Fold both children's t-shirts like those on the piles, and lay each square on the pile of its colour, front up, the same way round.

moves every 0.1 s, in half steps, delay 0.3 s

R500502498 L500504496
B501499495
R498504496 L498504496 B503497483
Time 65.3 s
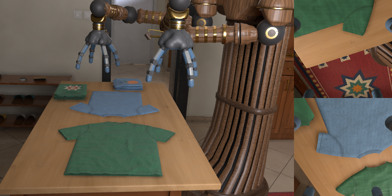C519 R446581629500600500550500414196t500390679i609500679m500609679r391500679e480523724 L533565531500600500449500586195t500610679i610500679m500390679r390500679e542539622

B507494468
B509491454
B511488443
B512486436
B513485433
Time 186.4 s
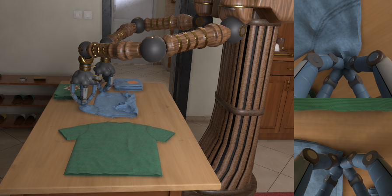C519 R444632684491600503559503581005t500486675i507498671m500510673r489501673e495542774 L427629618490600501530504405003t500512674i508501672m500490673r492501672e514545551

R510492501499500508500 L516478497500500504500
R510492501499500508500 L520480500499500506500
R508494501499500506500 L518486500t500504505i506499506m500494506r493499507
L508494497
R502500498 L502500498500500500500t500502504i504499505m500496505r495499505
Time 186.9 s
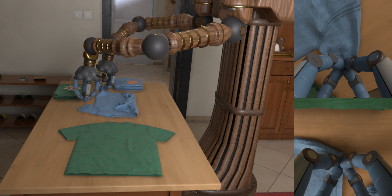C519 R446629684483599502558508581005t500486675i507498671m500510673r489501673e496541777 L430623618485599501530505405003t500513674i509501673m500490673r492501672e517541546

Lt500497501i499500502m500502502r502500502
Lt500495500i496500500m500504500
L502500498t500494500i495500500m500506500r505500500
Lt500495500i495500500m500506500r506500500
Lt500494499i494500499m500507499r506500499
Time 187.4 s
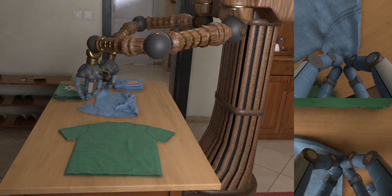C519 R446628685481598501558510581005t500486675i507498671m500510673r489501673e497540778 L432621618483599500529505405011t500515679i514500679m500485679r486500679e518540544

Lt500495497i493500496m500507496r507500496
Lt500493496i491500495m500509495r509500495
L500502500t500494497i493500496m500508496r508500496
L492502501500500498500t500504499i503500498m500498498r498500498
L484502503500500496500t500515500i517500499m500484499r479500502
L480504504501500494500t500524499i524500499m500476499r482500497
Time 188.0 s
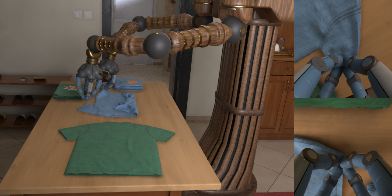C519 R446628685481598501558510581005t500486675i507498671m500510673r489501673e497540778 L432621618483599500529505405003t500511680i511500680m500488680r489500680e518540544

L479506506501500492500i522500501r478500499
L480508504501500492500m500487500
L482510504501500492500
L484512505501500494500i502500500
L488514503501500494500
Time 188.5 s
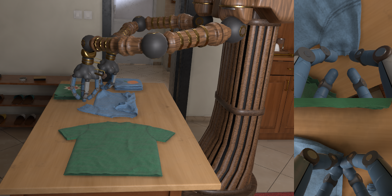C519 R446628685481598502558510581005t500486675i507498671m500510673r489501673e497540778 L427622620488599501530504405044t500533679i531500679m500469679r472500678e514541550

L492516499501500494500
L496514500500500496500
L498514500500500498500
L500512500
hold
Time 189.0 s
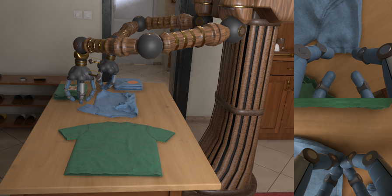C519 R446628685481598501558510581005t500486675i507498671m500510673r489501673e497540778 L423625621496600502530503405052t500536679i536500679m500464679r463500679e510543558

hold
hold
hold
hold
hold
hold
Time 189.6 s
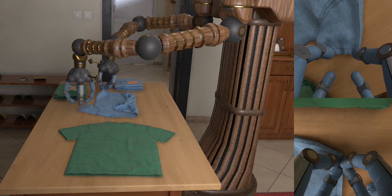C519 R446628685481598501558510581005t500486675i507498671m500510673r489501673e497540778 L422628621497600502530503405052t500536679i536500679m500464679r463500679e510544559

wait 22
L502506498
L502512496e493496511
L502518496
L502518498
L502518498
L500514496
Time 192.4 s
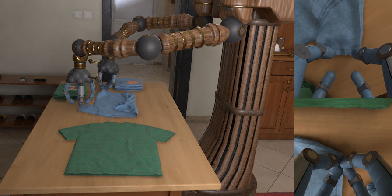C519 R446628685481598501558510581005t500486675i507498671m500510673r489501673e497540778 L422629621497600502530502405052t500536679i536500679m500464679r463500679e510544559

L502508498
hold
L502502498
hold
hold
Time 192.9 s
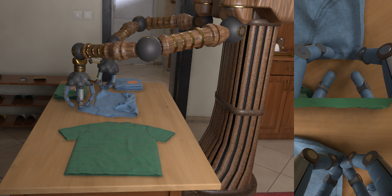C519 R446628685481598501558510581005t500486675i507498671m500510673r489501673e497540778 L422633621497600502530503405052t500536679i536500679m500464679r463500679e510546560

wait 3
L502502498
L502504498
hold
L502504498
hold
L502504498
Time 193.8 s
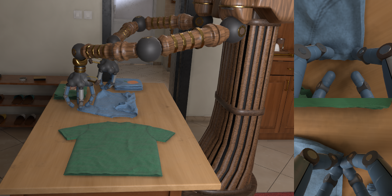C519 R446628685481598501558510581005t500486675i507498671m500510673r489501673e497540778 L422633621497600502530503405052t500536679i536500679m500464679r463500679e510547560

Lt500501500
L502504498t500498500i498500500m500502500r502500500
L502506498t500496499i494500498m500506498r506500498
L504506498t500490496i486500494m500514494r514500494
Lt500484493i476500489m500524489r523500489
L504504498t500482491i474500486m500526486r525500487
L504502496t500486493i480500489m500520489r519500490
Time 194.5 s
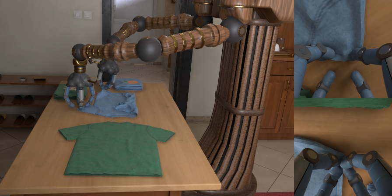C519 R447628685481598501558510581005t500486675i507498671m500510673r489501673e497540778 L422634620497600502530502405048t500534678i534500678m500466679r465500678e510547560

L504502496i489500495m500511495r511500495
L504504496t500497500i495499499m500506499r505499499
L504506496t500497500i494499498m500507498r506499498
L504508498t500496499i493499497r507499497
L504508498t500495498i492499496m500508495r508499496
